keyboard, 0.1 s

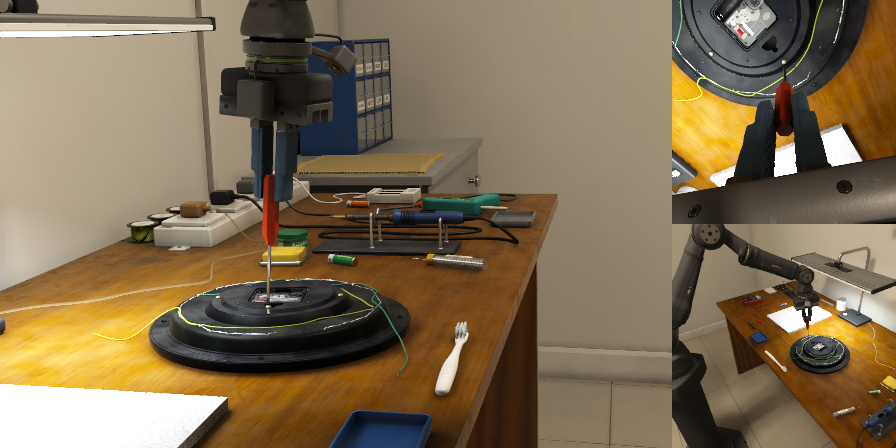R -72 146 983, -9 100 5, 84 10 -53, 15. Camera 326, -1 19 98, 100 5 0

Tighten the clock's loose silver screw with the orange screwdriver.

> a1 i1 q10 l1 x9
